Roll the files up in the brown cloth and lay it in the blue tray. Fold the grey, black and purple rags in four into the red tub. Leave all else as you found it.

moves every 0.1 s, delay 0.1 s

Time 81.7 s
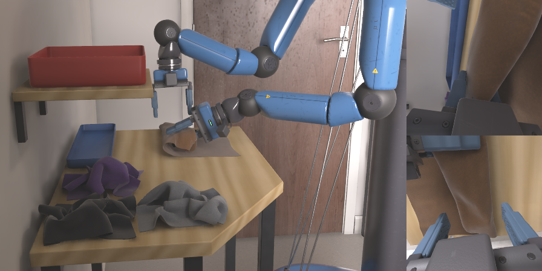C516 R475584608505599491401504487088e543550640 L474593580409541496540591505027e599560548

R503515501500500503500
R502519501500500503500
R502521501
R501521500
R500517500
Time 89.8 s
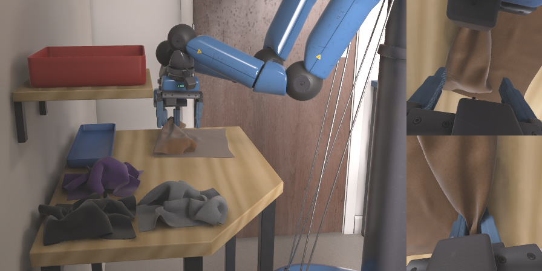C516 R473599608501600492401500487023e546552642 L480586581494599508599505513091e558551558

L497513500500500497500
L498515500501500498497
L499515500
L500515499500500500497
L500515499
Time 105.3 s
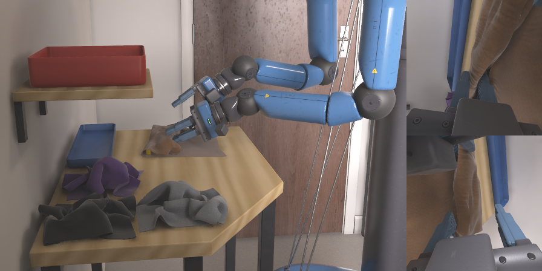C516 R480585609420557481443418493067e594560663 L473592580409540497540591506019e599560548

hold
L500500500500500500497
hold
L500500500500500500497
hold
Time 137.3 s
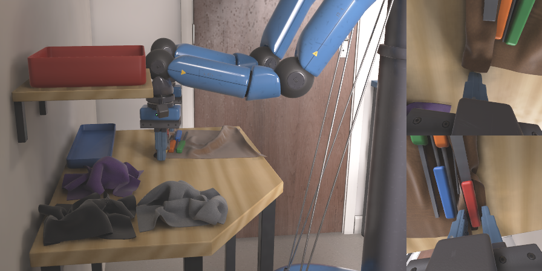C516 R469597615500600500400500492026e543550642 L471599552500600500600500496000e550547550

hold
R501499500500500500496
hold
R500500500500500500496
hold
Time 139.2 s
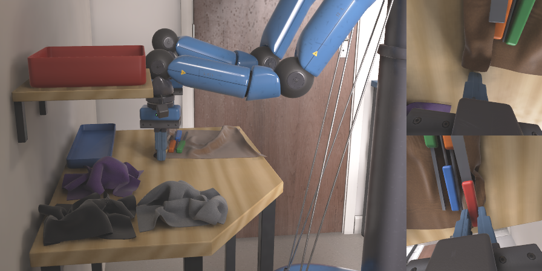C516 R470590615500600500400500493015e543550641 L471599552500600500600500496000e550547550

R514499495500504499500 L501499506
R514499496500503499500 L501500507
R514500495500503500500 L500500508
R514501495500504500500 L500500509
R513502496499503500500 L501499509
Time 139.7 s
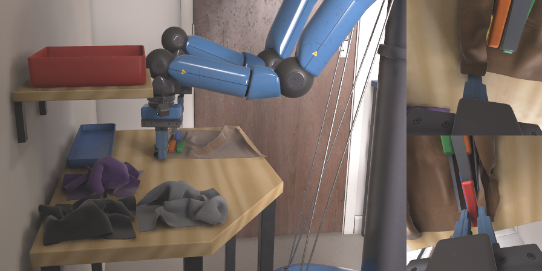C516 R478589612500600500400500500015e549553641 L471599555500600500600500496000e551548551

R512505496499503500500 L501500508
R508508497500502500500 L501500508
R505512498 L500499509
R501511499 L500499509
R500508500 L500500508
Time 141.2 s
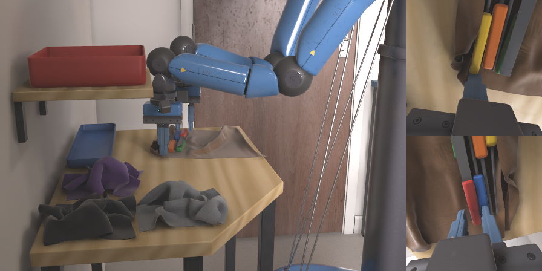C516 R483596610500600500400500504026e554555642 L471599563500600500600500496000e551547554

L500489495500499500500
R500499500 L500485495500498500500
R500494501 L501483497500497500500
R499488501 L501483500500497500500
R496483500 L501483502500497500500
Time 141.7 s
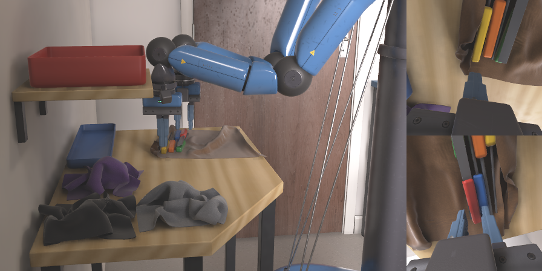C516 R483594610500600500400500504026e553555642 L471591561500600500600500499000e550547553

R491480501500498500500 L501483502500496500500
R484483502500496500500 L501486501500497500500
R480488503500495500500 L500490500500498499500
R482492503500495500500 L500495500
R487495502500497500500
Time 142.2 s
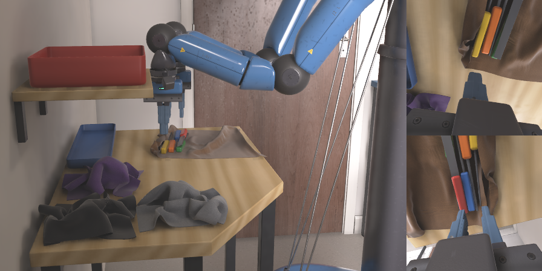C516 R475585611500600500400500498026e546551641 L472584561500600500600500504000e549546554

R493497501
R499499500500499500500
hold
hold
hold
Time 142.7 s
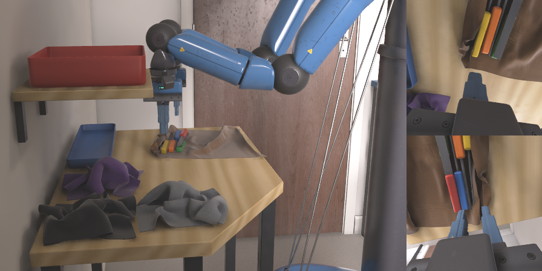C516 R473584612500600500400500496026e543550640 L472584561500600500600500504000e548546554

hold
R500501499499501500540 L500501503501500500540
R500502496499501499540 L500502507501500500540
R500504494498501498540 L500502511502501499540
R500505493497501498540 L499503514502501499540
R500506492496501498540 L499504514502501499540
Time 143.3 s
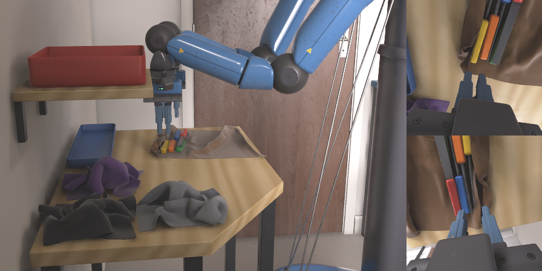C516 R473586610502600497400502497035e543549640 L472585565501600502600499503018e548546554

R500506492496502498540 L499504515503501499540
R500506493497502498538 L499503515503501498540
R500507494498501497500 L499503514502501498540
R500508496499500496500 L500504514502501499500
R500508499499500495500 L500506513502501498500
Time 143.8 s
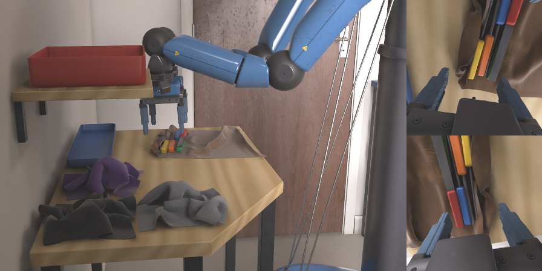C516 R472590606507599492400507499088e541549639 L471587573504600507600496501090e546544557

R500508500499500495500 L500509509502500496500
R500508500500500495500 L500511505501500494500
R500509500500500495500 L500513502501500492500
R500508500500500495500 L500513501501500492500
R500507500500500496500 L500510500500500494500
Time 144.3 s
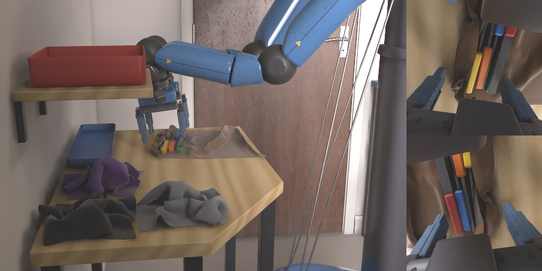C516 R472595606517598491401517499094e537546639 L471594577515598509599485501094e542541558

R501505500500500498500 L501507500500500496500
R504502500500500501500 L504504500500500500500
R507501501500500504500 L508502501500500504500
R508502501500500507500 L509503501500500507500
R506504501500500510500 L507503501500500510500
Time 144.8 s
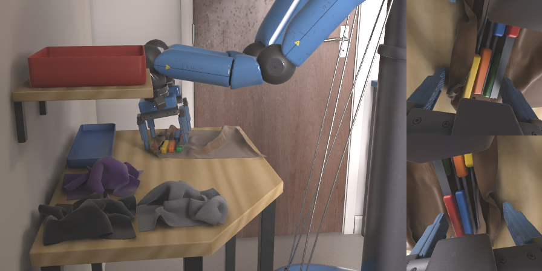C516 R474597606516598491401516499094e538547639 L473597577516598509599484501094e541541558

R503505501500500511500 L504504501500500511500
R501504500500500510500 L501505500500500511500
R500503500500500506500
L500501500500500502500
hold
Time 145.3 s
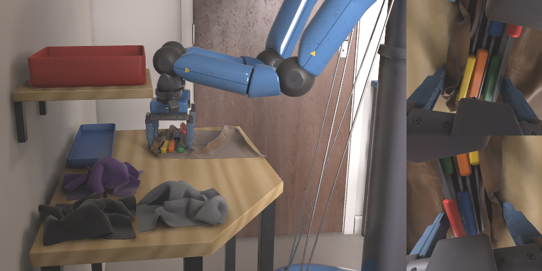C516 R476599606500600491400500499094e548552641 L474599577500600509600500501094e552548557

hold
hold
hold
hold
R500499500
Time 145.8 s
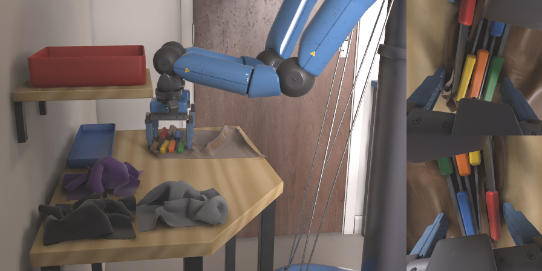C516 R475599606500600491400500499094e548552641 L474599577500600509600500501094e553548557

R500497500
R500495500
R500495500
R501496500500500500497 L500499500500500500497
L501499500
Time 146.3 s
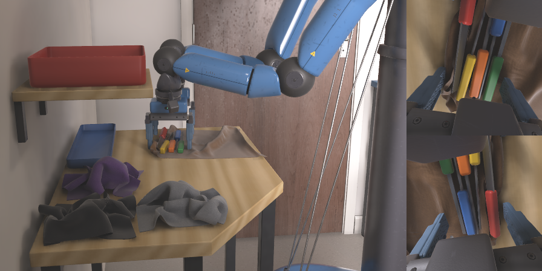C516 R475597606500600491400500499094e548552641 L474599577500600509600500501094e553548557

R501500500 L501500500
R502500500
R502500500500500500497 L501500500500500500497
R502500500 L502500500
R502500500500500501497 L502500500500500500497
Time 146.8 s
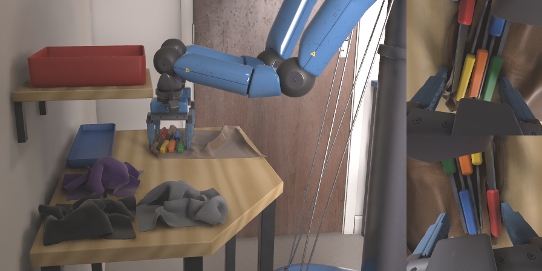C516 R476597606500600491400500499088e548552641 L475599577500600509600500501088e553548557

hold
R502500500500500500497 L501500500500500500497
R502500501 L502500500
R502500501500500500497 L502500500500500500497
R502499500
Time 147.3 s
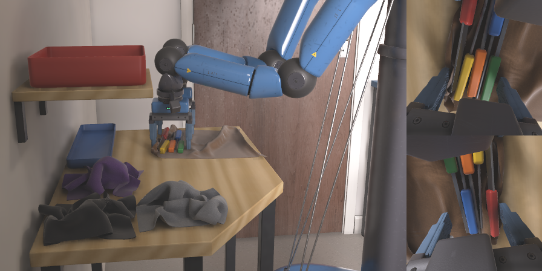C516 R477597606500600491400500499079e550553642 L475599577500600509600500501079e554549557

R502499500500500500497 L501499501500500500497
R502500500
R502500500500500500497 L501500500500500500497
hold
R500500500500500500497 L501499500500500500497
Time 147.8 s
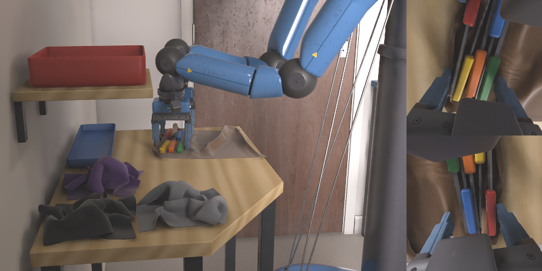C516 R478597606500600491400500499073e550553642 L476599577500600509600500501073e554549557

L500499500
R500499500500500500497 L500500500500500500497
hold
R500499500500500500497 L500500500500500500497
hold
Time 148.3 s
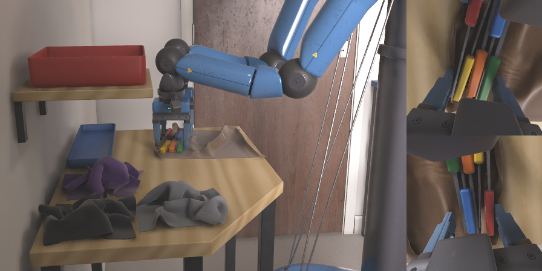C516 R478597606500600491400500499064e550553642 L476599577500600509600500501064e554549557

R500500500500500500497 L501499500500500500497
hold
R500500500500500500497 L500500500500500500497
hold
R501500500500500500497
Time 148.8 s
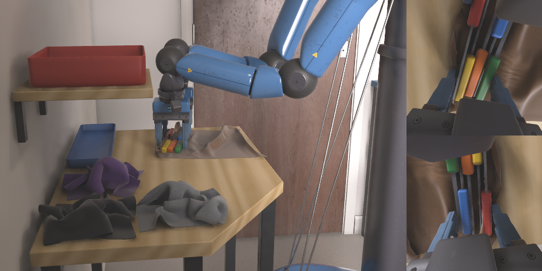C516 R478597606500600491400500499058e550553642 L476599577500600509600500500059e554549557

hold
R500500500500500499497
hold
R501500500500500500497
hold
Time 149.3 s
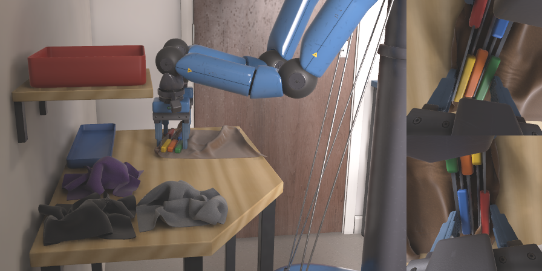C516 R478597606500600491400500500051e550553642 L476599577500600509600500500059e554549557

R501500500500500500497
hold
R500501500500500500497
hold
R501501501500499499497
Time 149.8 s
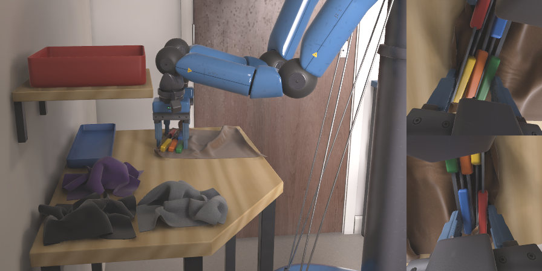C516 R478597606499600491400499500046e550553642 L476599577500600509600500500060e554549557

hold
R501501500
hold
hold
R501500500501500499514 L499500500499499500514
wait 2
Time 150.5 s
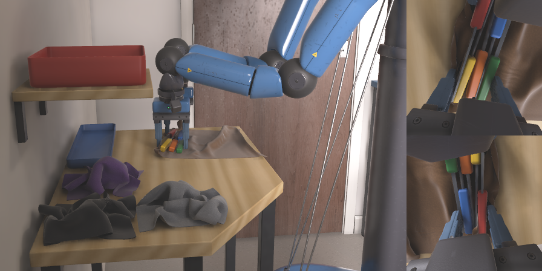C516 R478597606500600491400500500044e550553642 L476599577501600509600499500060e554549557

R501499500 L500499500
R500493500 L501493500
R500486500 L501487500
R499482501500500501500 L500481499
R498482502500500502496 L500478497500500500494
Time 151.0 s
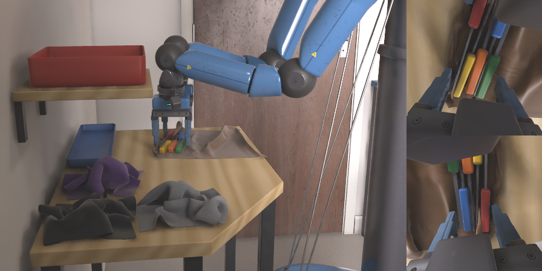C516 R478594606500600491400500499058e550553642 L476596577500600509600500501074e554549557

R497488504501499502500 L499484494500499500500
R496494507501498500494 L498492492499498500500
R494496510502498500500 L496494488497498500500
R493495513503497500494 L494494484496497500500
R492496514503496500500 L493496483497496500494
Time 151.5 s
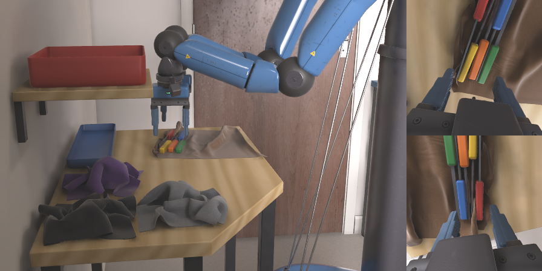C516 R476588610498600493400498497052e548552642 L475588573500600506600500503068e552548557

R491498514503496500494 L492498482497496500500
R491500513503496500500 L491501483497496500494
R491501512503496499494 L491503484498496499500
R492501510502497499500 L493502487499497500494
R494501507501498500496 L495501491499498500500
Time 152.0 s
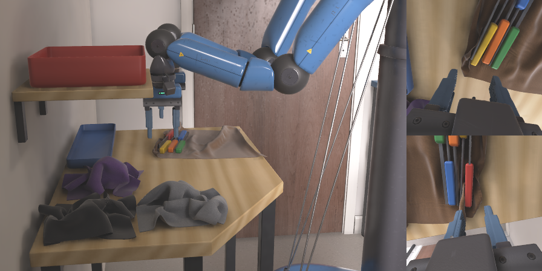C516 R471587617500600499401500489034e544551642 L470588564500600501599500511056e548546554

R497501504501499500500 L498501495499499500494
hold
R501499500 L500500500500500500494
hold
L500499500
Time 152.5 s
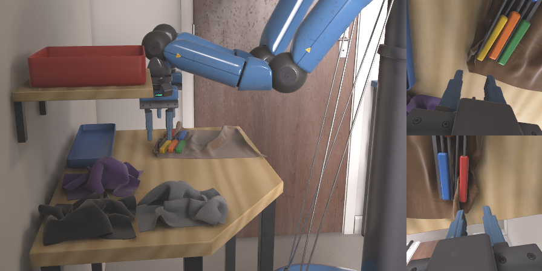C516 R469588619500600500401500488030e543550643 L469589561500600500599500513038e547545554

R500501500500501500503 L500500500500500500494
R500508502500506500500 L498507501500502500500
R500516504500512500500 L496514501500505500500
R501520506500515500500 L496517501500506500500
R501520506500515500500 L496517501500506501500
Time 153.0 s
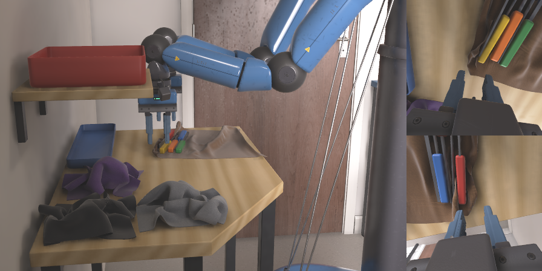C516 R469591620500600500400500497033e543550643 L468592561500600500600500509032e546545554

R500517504500511500500 L497514501500505501500
R500512502 L499510500500502500497
R501510501500501500500 L500507500500500500497
R500505500500500501494 L500504500500500500494
R501502499 L501502500500500500495
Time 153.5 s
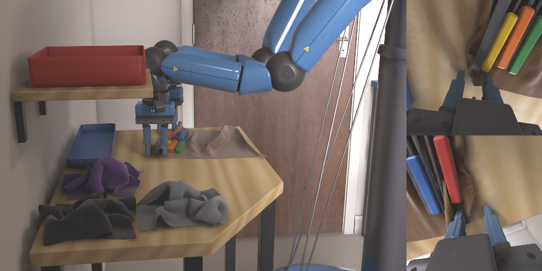C516 R469600622500600500401500513033e545551644 L466599562500600500600500503029e546545554

R503501499500500500500 L502500500500500500494
R503501500500500500494 L503499500500500500494
R503501500 L502499500500500500494
R504501500500500500494 L503500500500500500494
R504501500 L503500500500500500495
